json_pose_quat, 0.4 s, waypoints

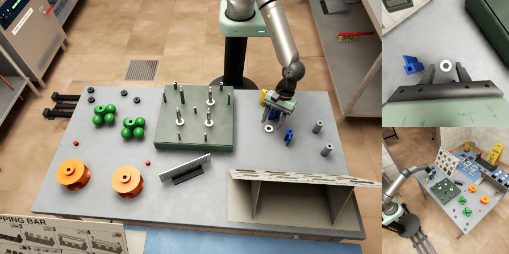R 740 121 44, 37 -21 -91, -50 -87 0, 52. Base. Camera 1370 -77 912, -56 -11 -82, -10 99 -7
{"arm": {"position": [0.740, 0.121, 0.044], "rotation": [0.056, 0.943, -0.251, 0.210], "gripper": 0.052}, "base": [0.000, 0.000, 0.000]}

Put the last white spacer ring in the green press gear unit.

{"arm": {"position": [0.741, 0.119, 0.019]}}
